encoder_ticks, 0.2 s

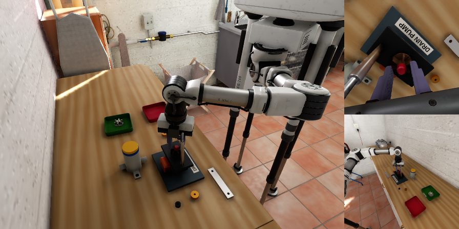R joints -45 101 85 102 79 93 91, 737 -56 1038, 0 0 -100, -53 85 0, 31. Torso joints 687. Base. Camera 1114 306 1561, -57 -57 -60, -70 72 -2
1531,3192,3014,3206,2943,3105,3082,31,687,0,0,2048

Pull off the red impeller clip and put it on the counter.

1532,3193,3014,3205,2942,3105,3082,0,687,0,0,2048
